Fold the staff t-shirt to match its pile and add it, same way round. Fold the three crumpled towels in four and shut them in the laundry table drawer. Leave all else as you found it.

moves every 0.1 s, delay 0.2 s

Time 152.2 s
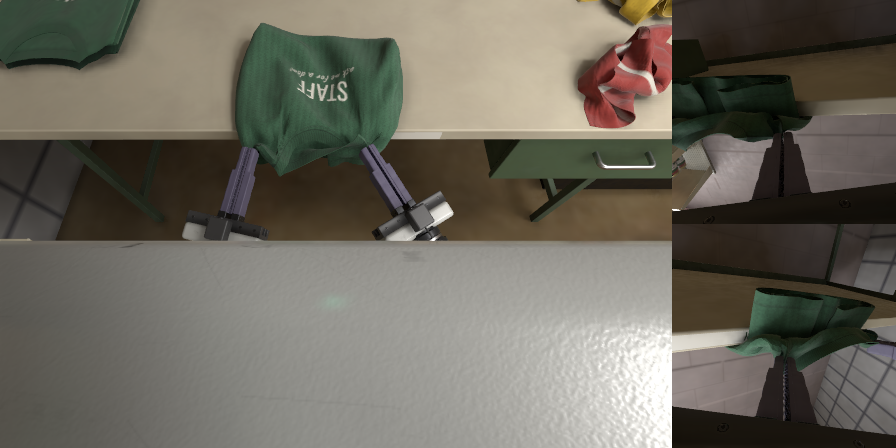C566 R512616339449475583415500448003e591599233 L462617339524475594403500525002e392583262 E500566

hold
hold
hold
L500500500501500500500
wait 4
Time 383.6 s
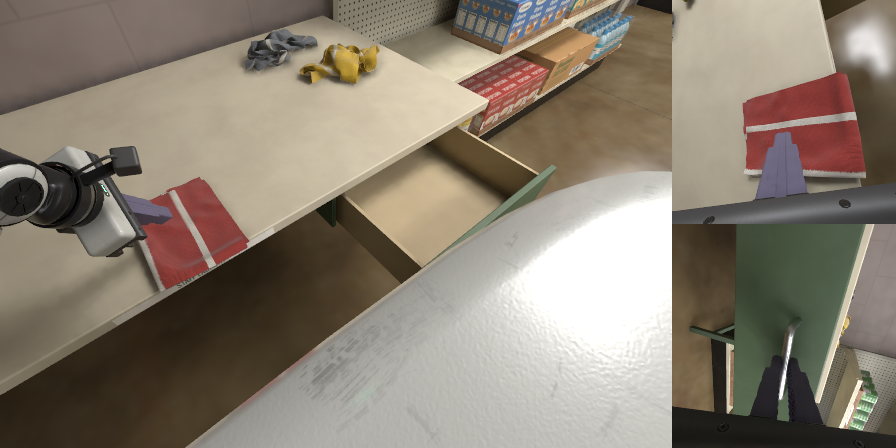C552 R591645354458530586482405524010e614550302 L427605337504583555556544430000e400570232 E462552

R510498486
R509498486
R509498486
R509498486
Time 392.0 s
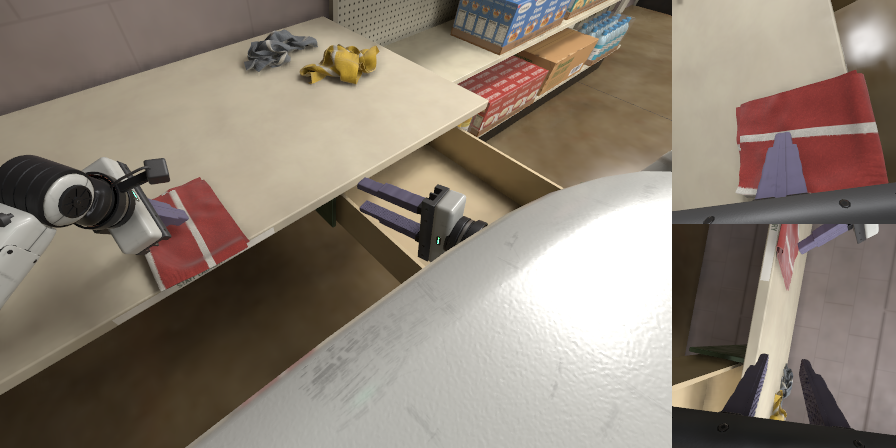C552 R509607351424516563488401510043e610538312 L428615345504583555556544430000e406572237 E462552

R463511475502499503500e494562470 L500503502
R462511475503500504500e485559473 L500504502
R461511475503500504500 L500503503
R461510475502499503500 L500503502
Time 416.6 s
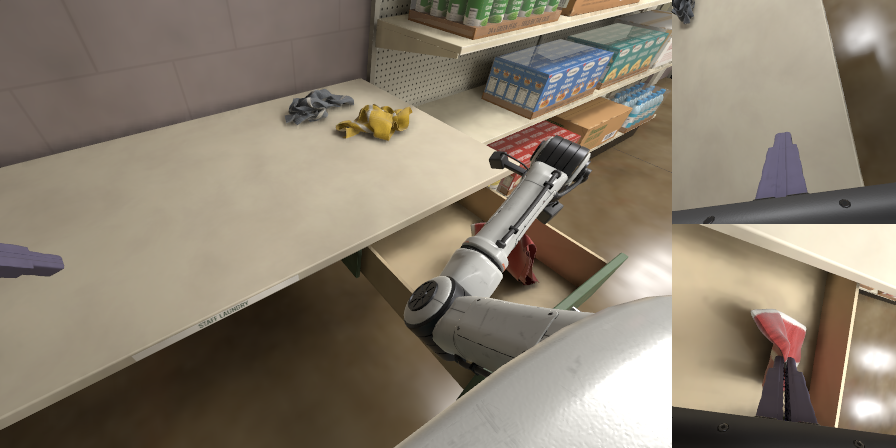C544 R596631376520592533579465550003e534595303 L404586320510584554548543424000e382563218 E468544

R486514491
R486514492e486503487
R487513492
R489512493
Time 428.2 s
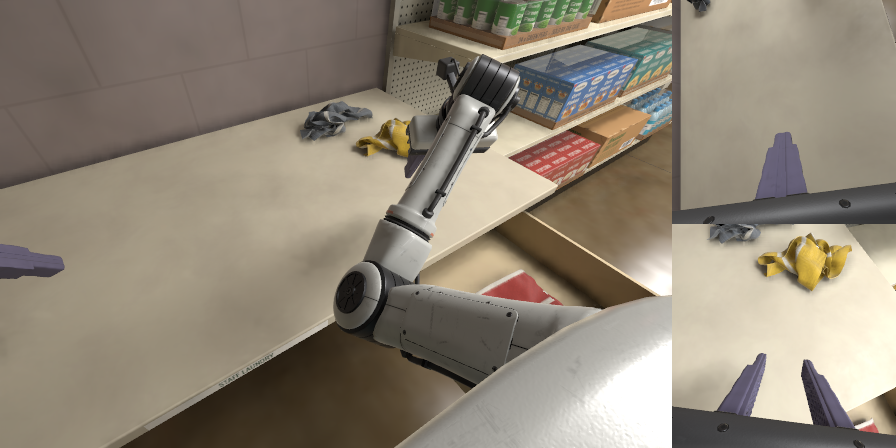C544 R544596388497585553600500506049e512583302 L404586320510584554548543424000e382564218 E468544

B550500500
B542500500
B531500499
B519500499
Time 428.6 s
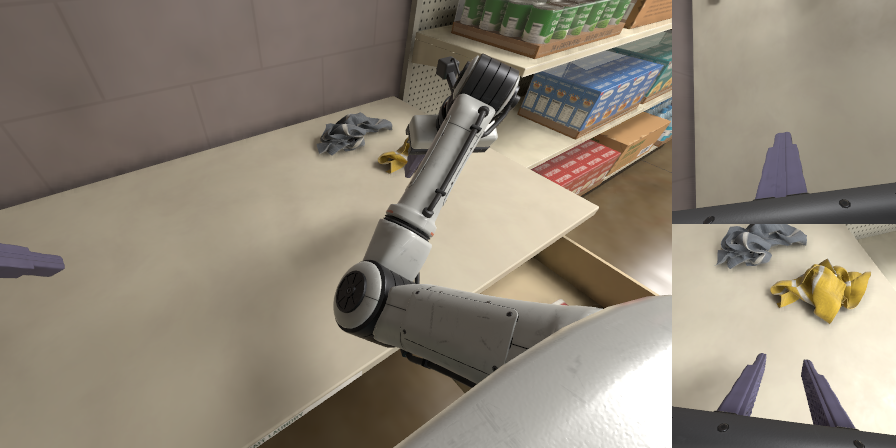C544 R544596388497585553600500506049e512583302 L404587320510584554548543424000e382563218 E468544

hold
hold
hold
hold
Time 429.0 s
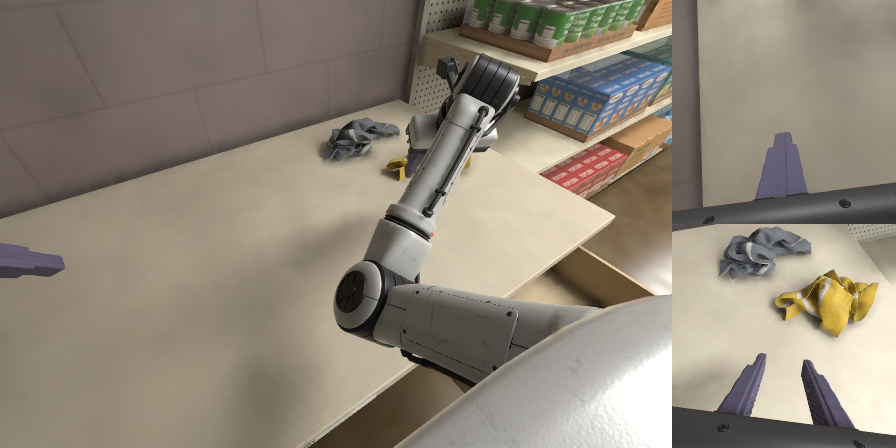C544 R544596388497585553600500506049e511583302 L404586320510584554548543424000e382564218 E468544

hold
hold
R500500500500499499488
R499502503498494495500
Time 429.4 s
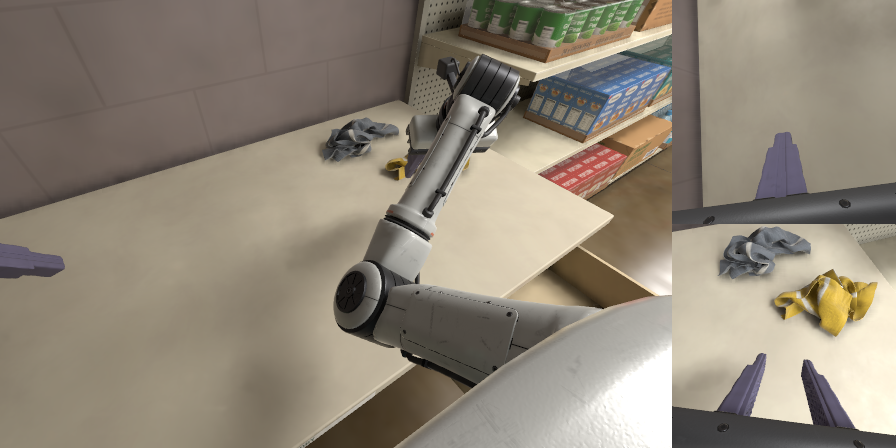C544 R544596388497585553600500506049e512583302 L404586320510584554548543424000e382564218 E468544

R498504506496489491500
R498504507496486490500
R497504506496485490500
R497504506496486490500
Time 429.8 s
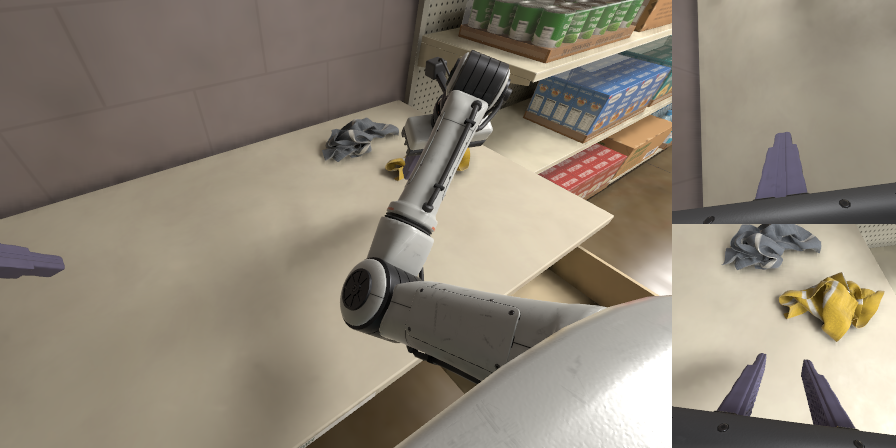C544 R543598390499587549597490521037e515583305 L404586320510584554548543424000e382564218 E468544

R497505507496486489500
R498505507496486489500
R498504507496486490500
R498504507496485490500
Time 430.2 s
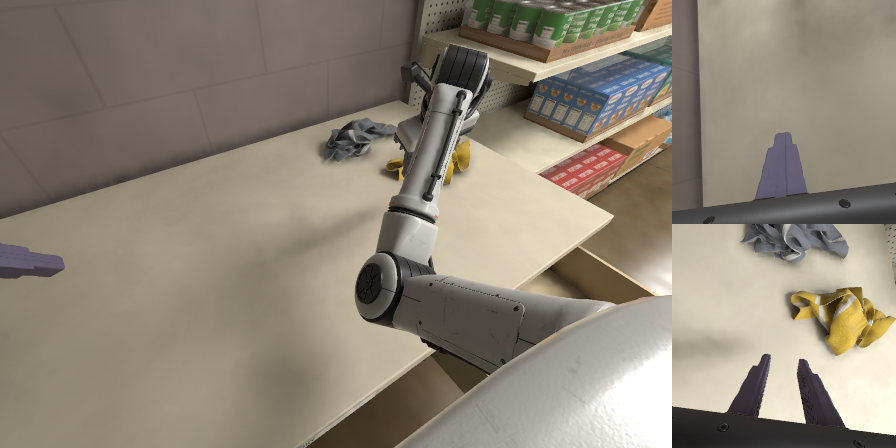C544 R542600393504590543588476542037e519583308 L404586320510584554548543424000e382564218 E468544

R498504507496485489500
R498504506496486489500
R498503507496486490500
R497504507496486490500
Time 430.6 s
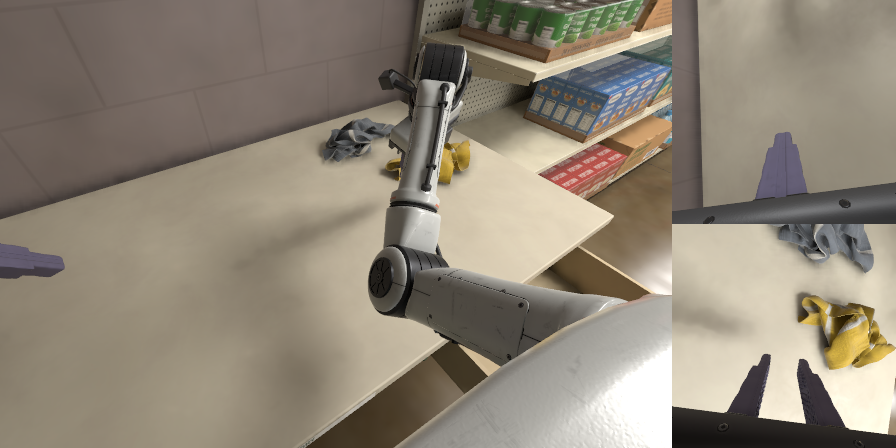C544 R542602396510592538571467562037e523583310 L404586320510584554548543424000e382564218 E468544

R498504507496486490500
R498504507496486490500
R498503507496486489500
R498504507496486489500
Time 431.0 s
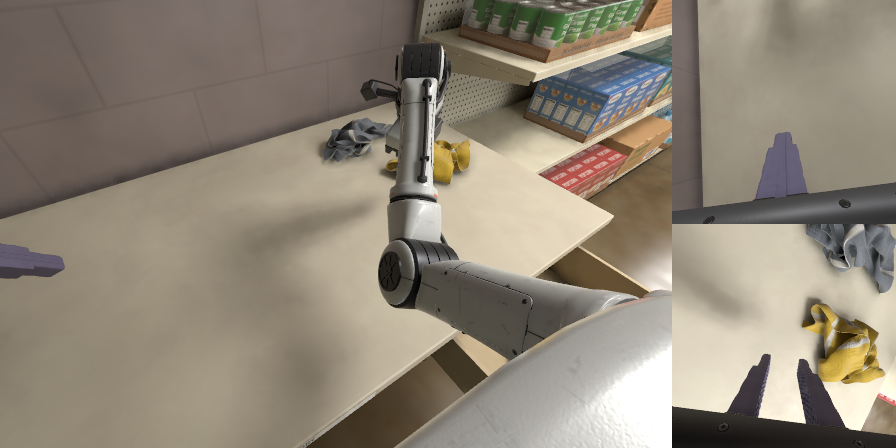C544 R541603399517592534550462578037e526582313 L404586320510584554548543424000e382564218 E468544

R498503508496486490500
R498503508496486490500
R498503508496485490500
R498503508496485490500
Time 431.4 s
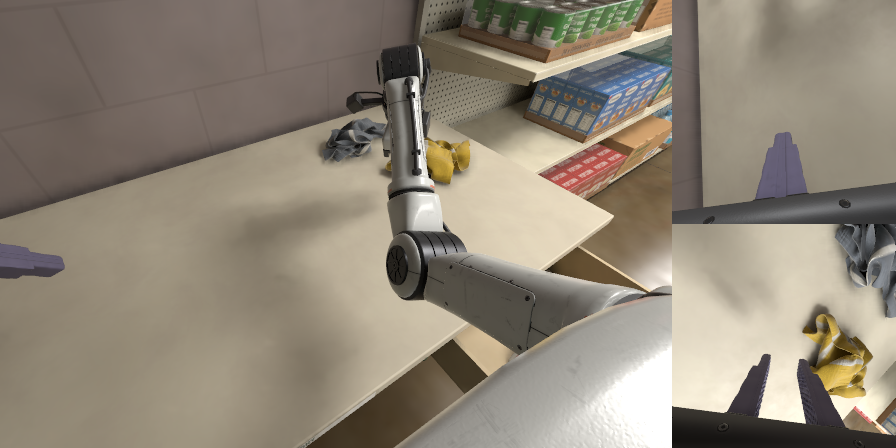C544 R540605403525591532525462589037e528580315 L404586320510584554548543424000e382564218 E468544

R498503508496486489500
R498504508496486489500
R498503508496486490500
R498503508496486490500
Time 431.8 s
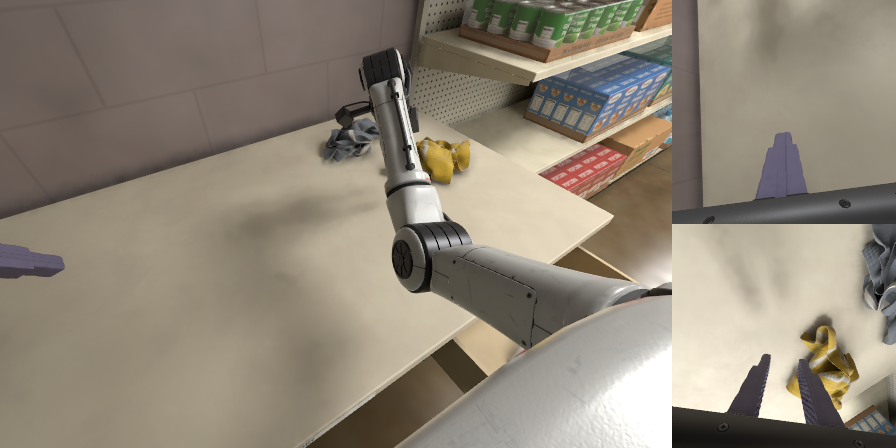C544 R539606406532589532502465594037e530579317 L404586320510584554548543424000e382564218 E468544

R498503508496486490500
R498503508495486489500
R498503508496486489500
R498503508496486490500
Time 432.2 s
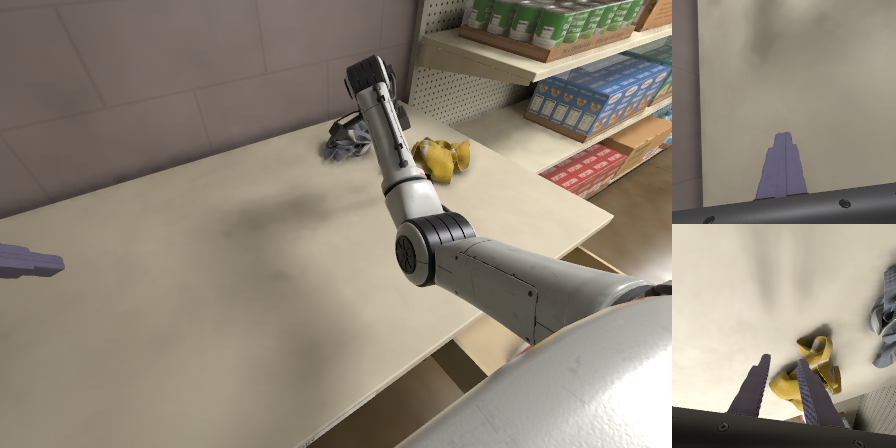C544 R538608410540585534473475593037e531576319 L404586320510584554548543424000e382564218 E468544

R497503508496485490500
R497502509496485490500e497497501
R497503509496486490500
R497503509496486490500
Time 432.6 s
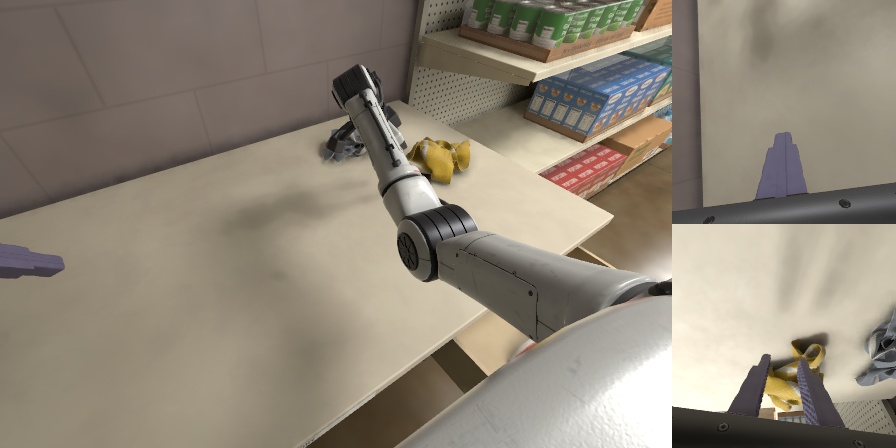C544 R537609413545581538450488586037e531575320 L404586320510584554548543424000e382564218 E468544

R498503508496487490500
R498502505498492494500
hold
R500500500
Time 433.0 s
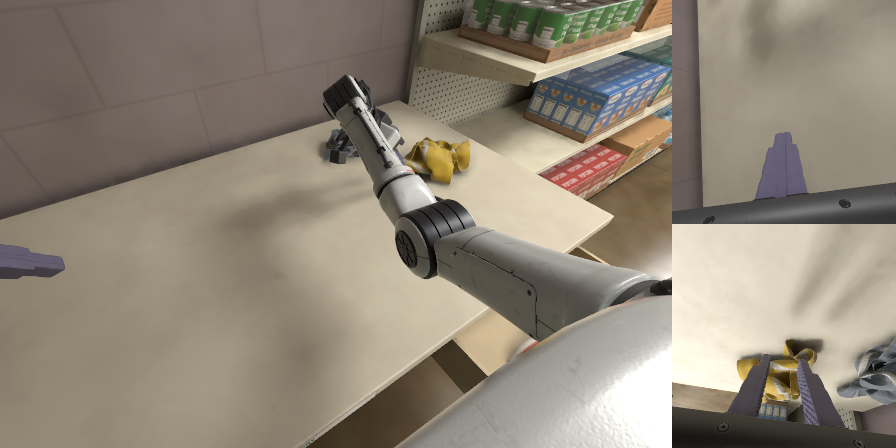C544 R536610417549577542435500576037e531574320 L404587320510584554548543424000e382564218 E468544

R500500500500500500500
hold
R501500501
R503505505
R506510509
R508512511
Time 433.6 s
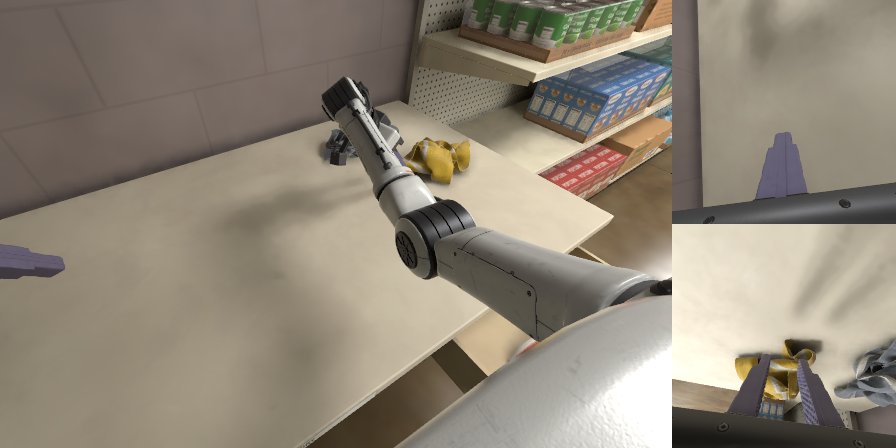C544 R536611417549576542435500576037e531573321 L404587320510584554548543424000e382564218 E468544

R508512512
R507513512
R506512512
R507511509
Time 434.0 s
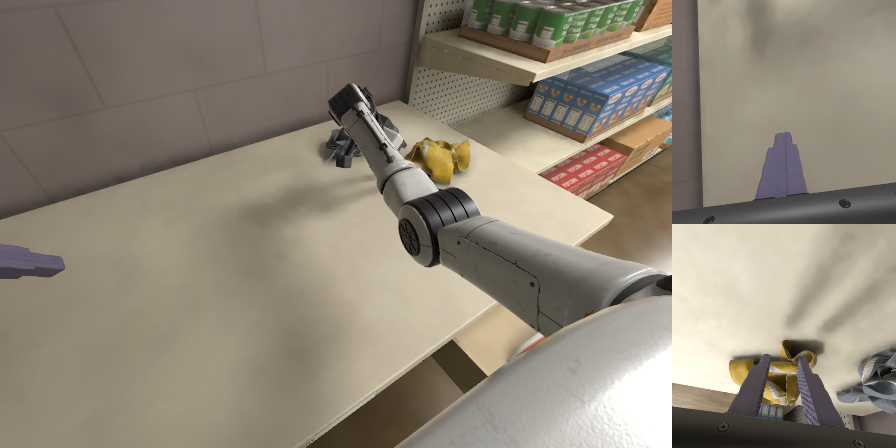C544 R540616422549577542435500576037e532568324 L404587320510584554548543424000e382564218 E468544

R507510507
R507511507
R506510506
R503506503
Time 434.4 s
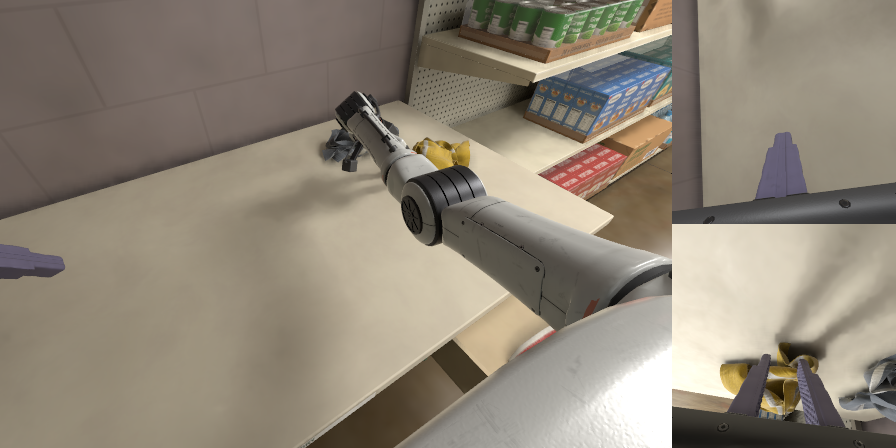C544 R543621426549577542435500576037e532562327 L404587320510584554548543424000e382564218 E468544

hold
R500500501
hold
hold
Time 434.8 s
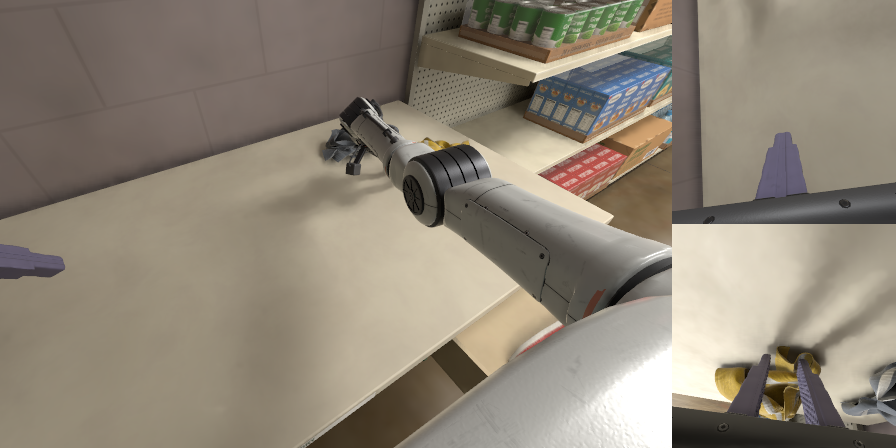C544 R544623427549577542435500576037e532558328 L404587320510584554548543424000e382564218 E468544

R500500500499500500496
Re500499499
R500499500500500500500
Re501504499
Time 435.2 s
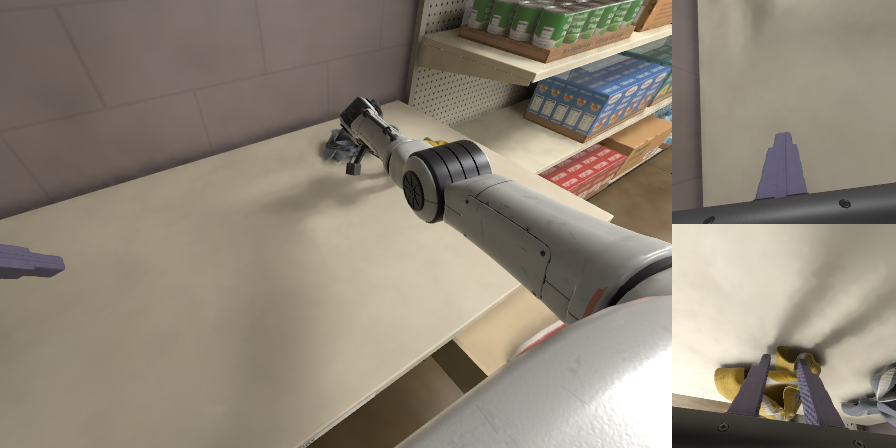C544 R544623427549577542435500576037e532557328 L404587320510584554548543424000e382564218 E468544

hold
R500500500500500500496
hold
R500500500500500500496
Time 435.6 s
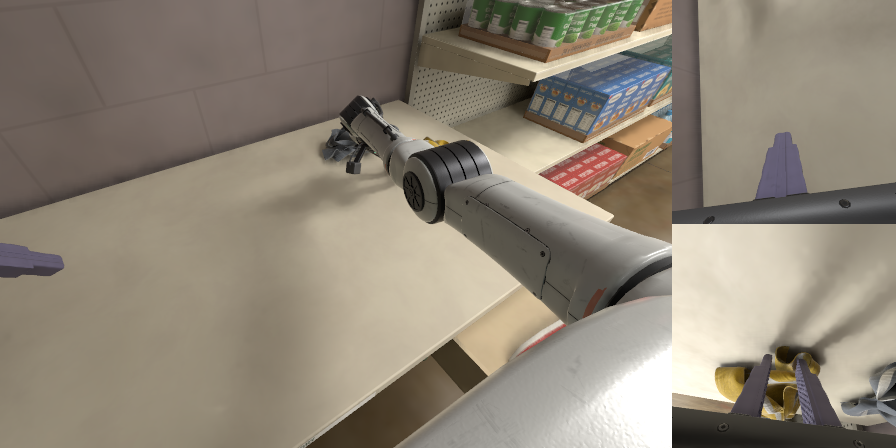C544 R544623427549577542435500576029e532557328 L404586320510584554548543424000e382564218 E468544

R500500500
R500500500500500500496
hold
R500500500500500500496
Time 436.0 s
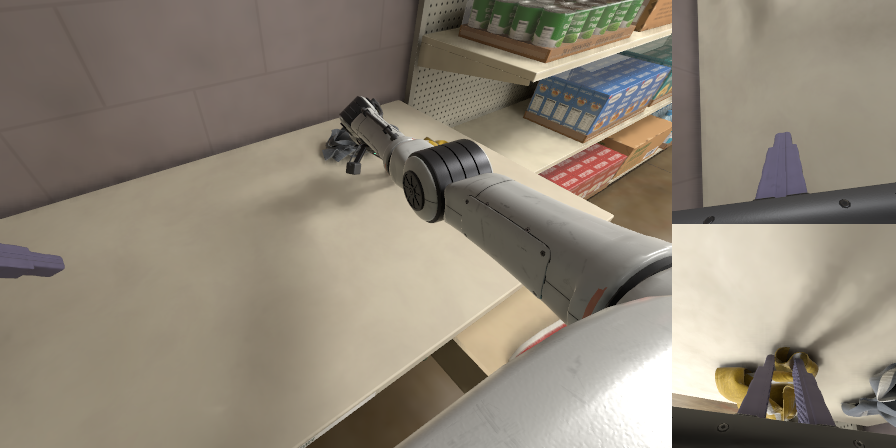C544 R544623427549577542435500576021e532557328 L404586320510584554548543424000e382564218 E468544

hold
R500500500500500500496
hold
R500500500500500500496
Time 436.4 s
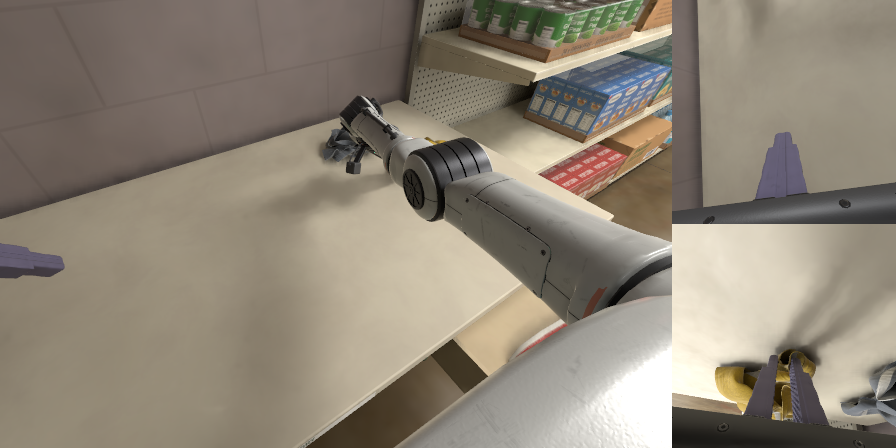C544 R544623427549577542435500576014e532557328 L404586320510584554548543424000e382564218 E468544

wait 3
R500500500500500500497
R500500500500500500497
R500500500500500500497
hold
R500500499500500500497
hold
R500501500
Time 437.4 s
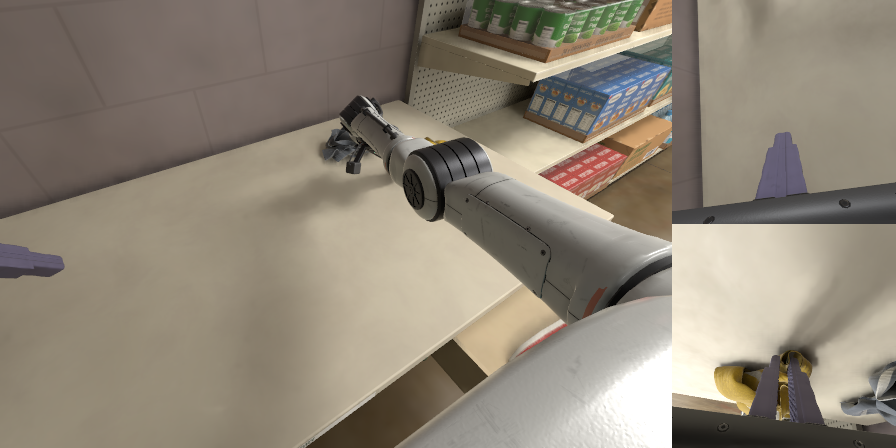C544 R544623427549577542435500576012e532558328 L404586320510584554548543424000e382564218 E468544

hold
hold
hold
hold
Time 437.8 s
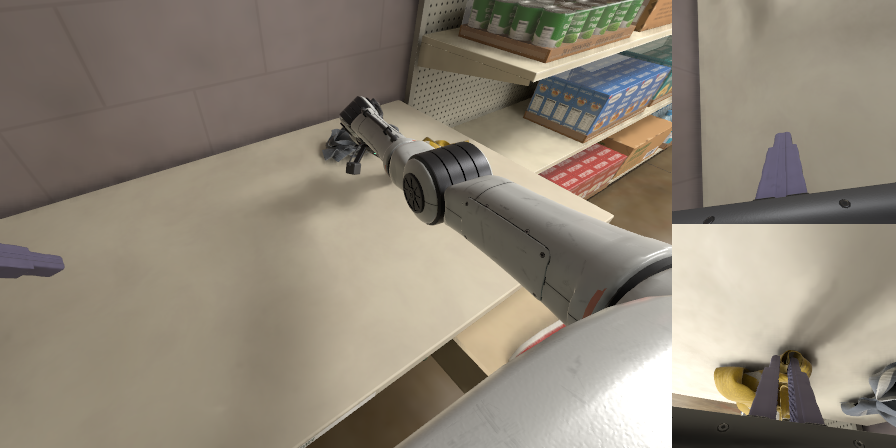C544 R544623427549577542435500576012e532558328 L404586320510584554548543424000e382564218 E468544

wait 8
R500488499 L500499498501497497532
R499477497 L500499495503495495500
R498474495 L500499494504494494500
R498474496 L500499494503494494500
R498474496 L500499495503494494500
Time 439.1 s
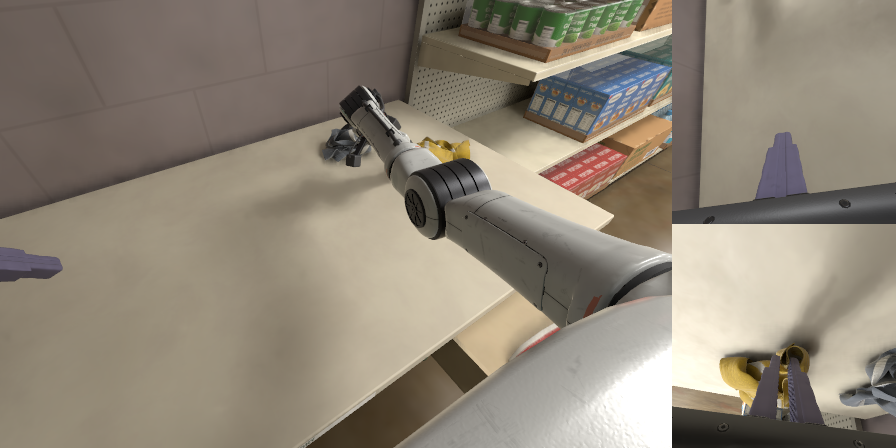C544 R543615426548577542435500576012e534564326 L404586318511581558556543429012e381565214 E468544

R497473495500500500500 L499498495503494494500
R492472491502499503500 L500499495503494494500
R486472486505499507500 L500498495503494494500
R485472482506499509500e497523487 L500499495503494494500
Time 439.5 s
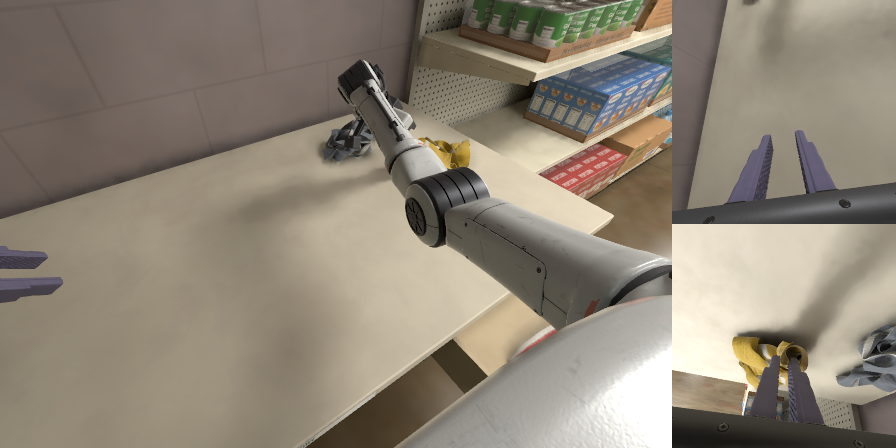C544 R541603423546577544434497575012e534567325 L404585316513577562566540436032e381568209 E468544

R484471481506499509500 L500499494503494494500
R484470482506499508500 L499499494503494494500
R484471483505498508500 L500498495503494494500
R485471483505498508500 L500498495503494494500
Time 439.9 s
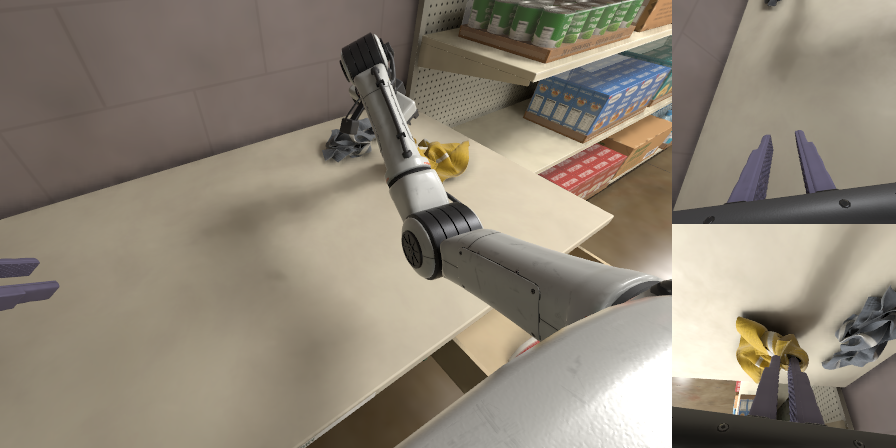C544 R535592416536578551434483573012e533575320 L404585314514573567574537444032e381569204 E468544

R484470483506499509500 L499498495504494494500
R483470482506499509500 L499499494503494494500
R484470482506498508497 L499499494503494494500
R485470483505498508500 L500499495503494494500
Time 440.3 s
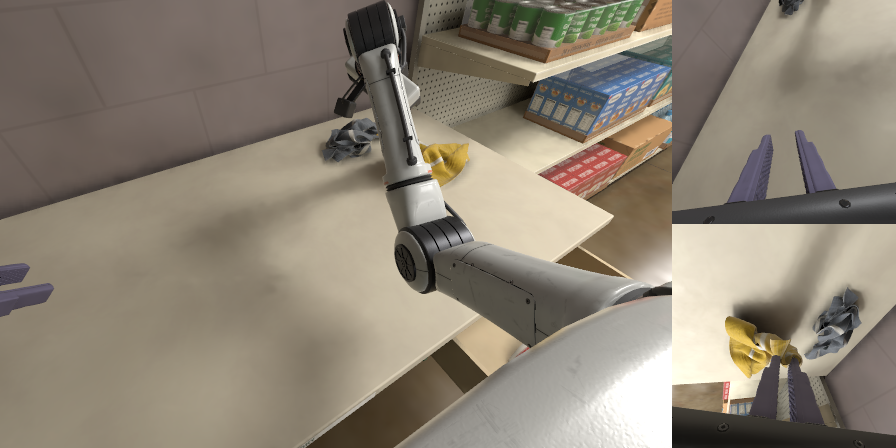C544 R528579409524577559435468569012e531578318 L403584312514568572582532453032e381571198 E468544

R484470483505499509500 L499498495503494495500
R477469482506499509500e482495496 L500498495503494495500
R470468482507498509500 L499499494503494494500
R467466482507498510500 L499499494503494494500
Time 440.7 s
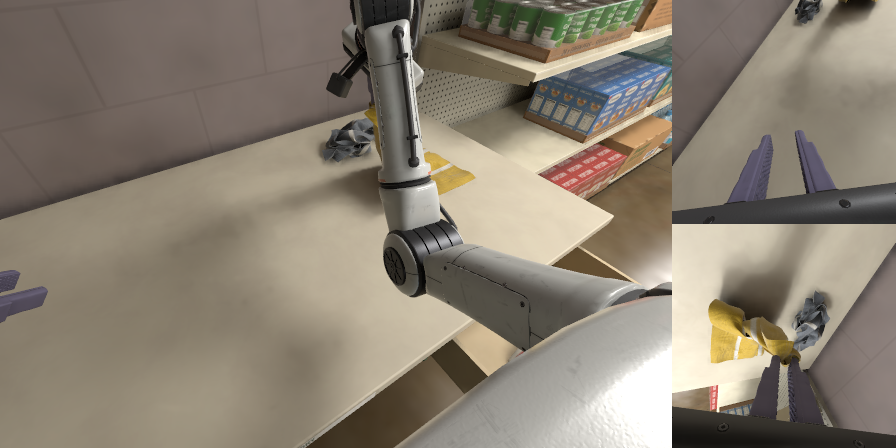C544 R519564400511573567439451563012e524577316 L403583309512563576589526464032e381573191 E468544

R467466482506498510500 L499498495504494494500
R467467482506498510500e472488490 L499499495503494494500
R467467481507498510500e467487485 L499499495503494494500
R467466481507498510500e472487486 L499498494503494494500
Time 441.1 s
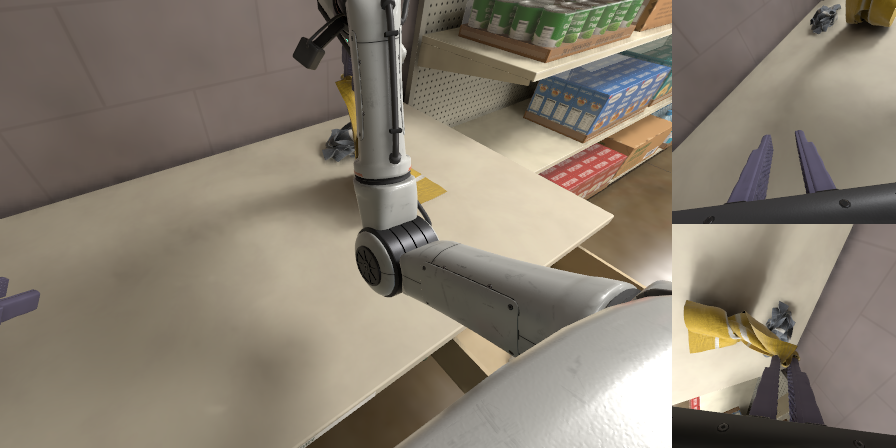C544 R504549392498566575446436555011e514573313 L403583306511558580594519473032e382574185 E468544

R468466482507498510500 L499498494503494494500
R468466482507498509500 L499498495504494494500
R468466481507498509497e487488495 L499499495504494494500
R468466480506498510500 L499499494503494494500
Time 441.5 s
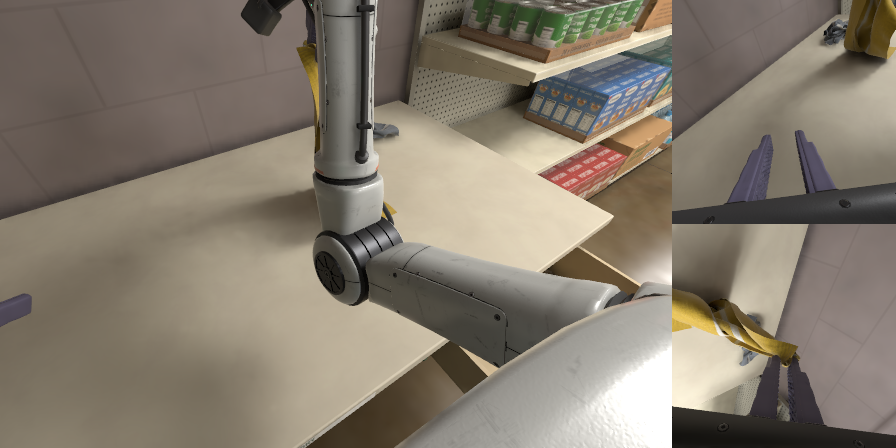C544 R490534383486556581455423546011e504568308 L402582304508553584598511483032e384575179 E468544

R468466481506498510500 L499498494503494494500
R467465483506498509497 L499498494503494495500
R467464484506498508500e493483501 L499499495503494495500
R467464484506498508497e498483506 L499500497
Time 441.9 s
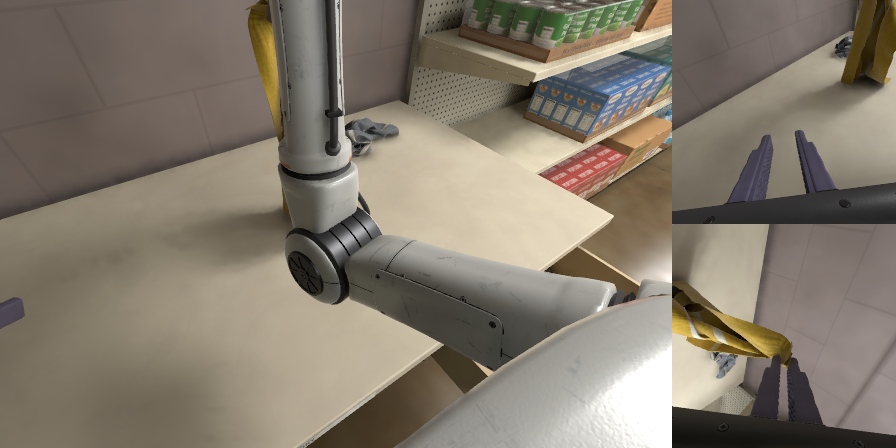C544 R475518375477546586465414537004e497561305 L402581301505549587600503493032e386576174 E468544

R468465485505498507500e497480505
R467464485505498507500e496477504 L500499500500500500500
R467464484505498508500e498477505
R468464484505498508500e499476505
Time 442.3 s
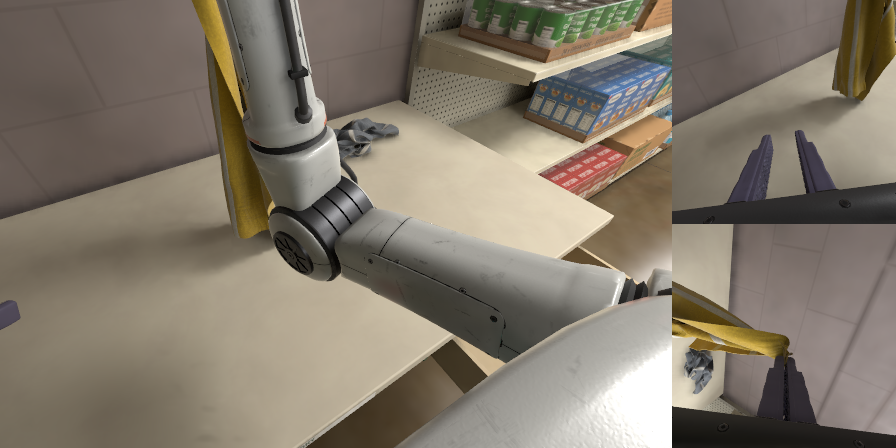C544 R461502368470536589475408529002e496552307 L402581301503547588600500496032e387576172 E468544

R468464484506498508506e499474504
R467464484506497508500e501472505
R470466485505497507500e502472505
R482479491503498505500e502484502
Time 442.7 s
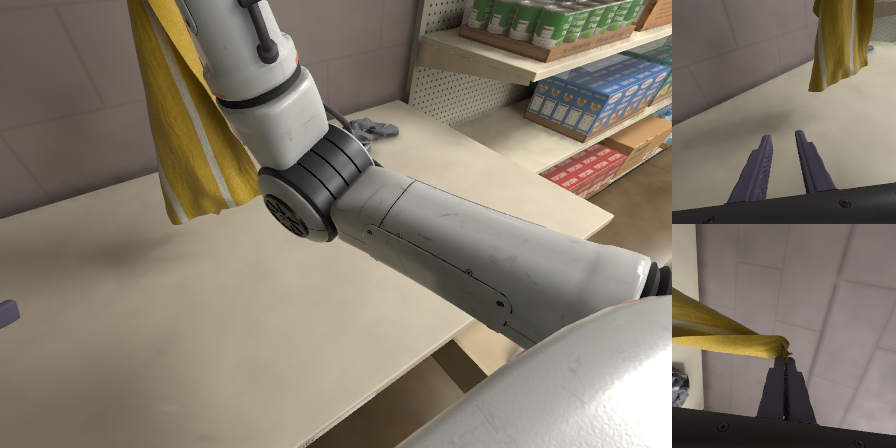C544 R446486361465525590485403521002e496539309 L402581301503547588600500496032e387576172 E468544

R494493497e501497501
Re501501501
hold
hold
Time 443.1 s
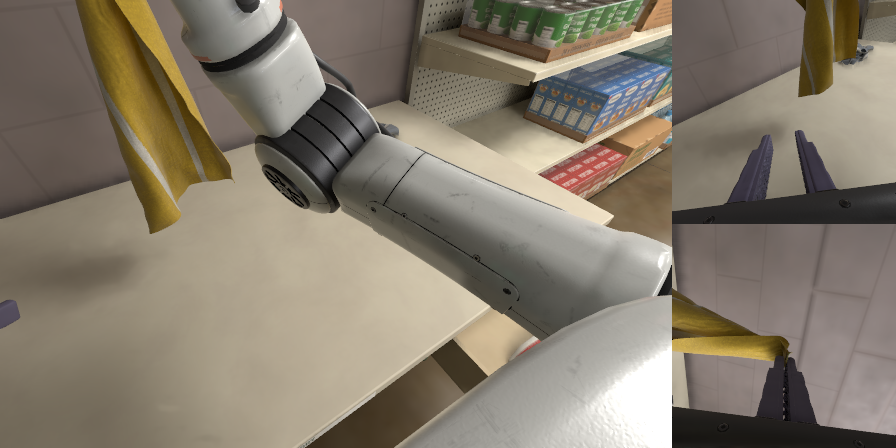C544 R441481359462521590489402518003e496535309 L402581301503547588600500496032e387576172 E468544

hold
hold
hold
hold
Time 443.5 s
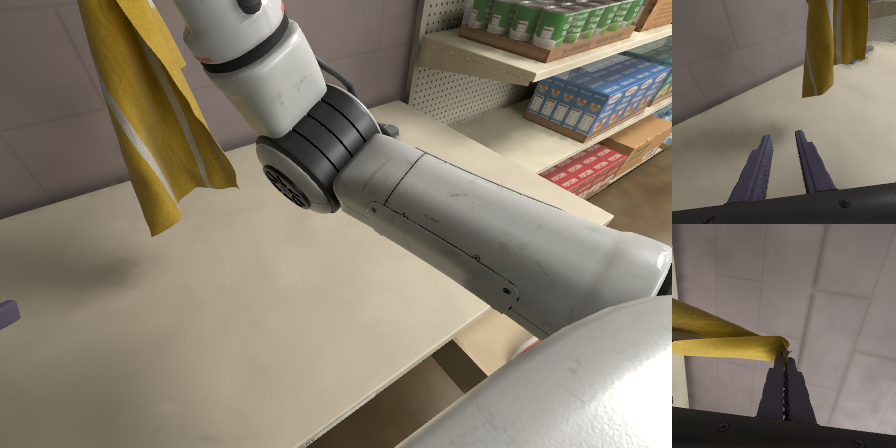C544 R442481359462521590489402518003e496535309 L402581301503547588600500496032e387576172 E468544

hold
hold
hold
B495500500
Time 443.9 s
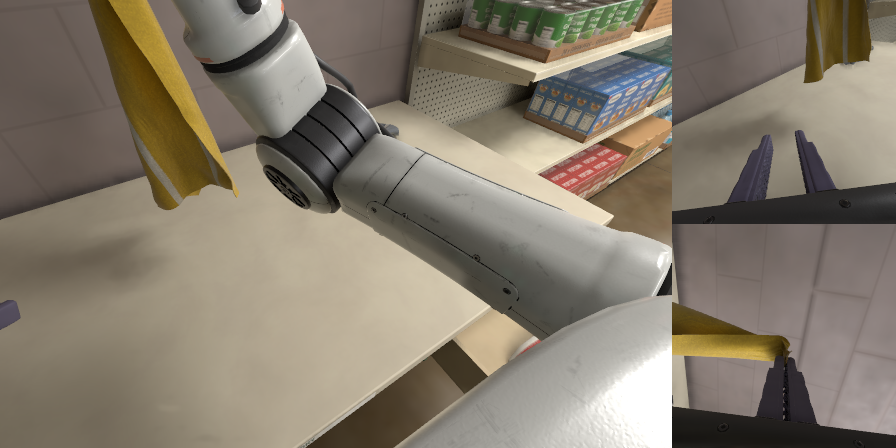C544 R442481359462521590489402518003e496535309 L402581301503547588600500496032e387576172 E468544

B484500500
L501499498 B470500500
B457500500
B447500500
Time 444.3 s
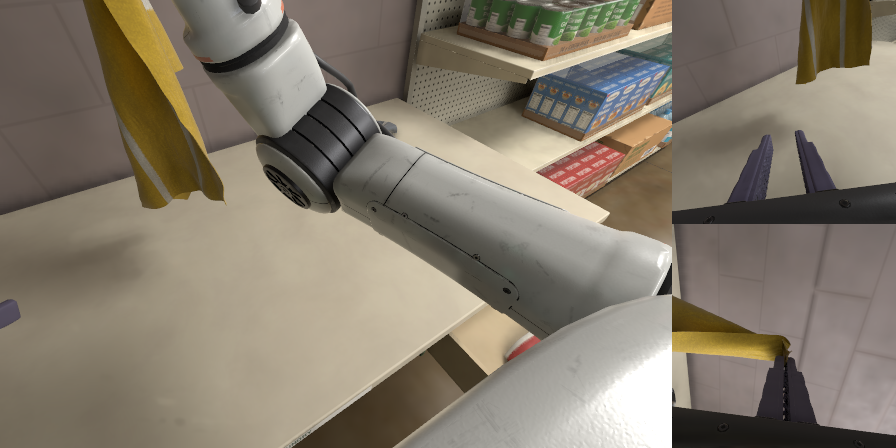C544 R441481359462521590489402518003e496535309 L402581300504547588600500496032e387576171 E468544

B443500499
B443500499
B447500500
B456500500
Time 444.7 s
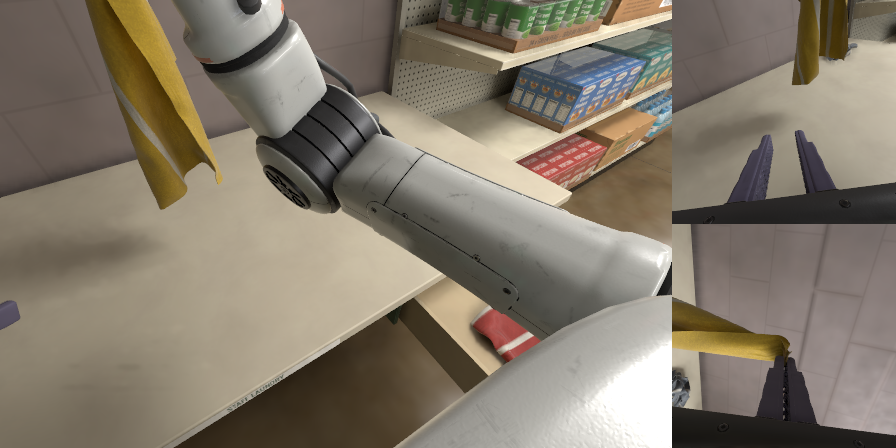C544 R442481359462521590489402518003e496535309 L402581300503547588600500496032e387576172 E468544

B468500500
B482500500
hold
hold
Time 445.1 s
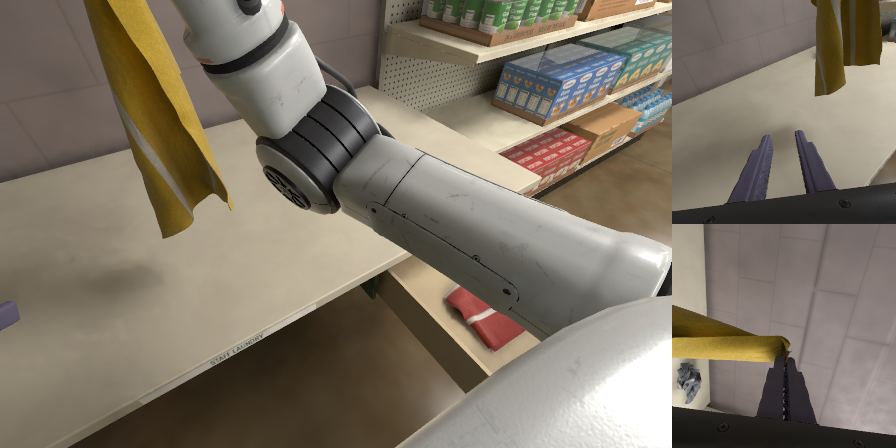C544 R442481359462521590489402518003e496535310 L402581301503547588600500496032e387576172 E468544

hold
hold
hold
hold
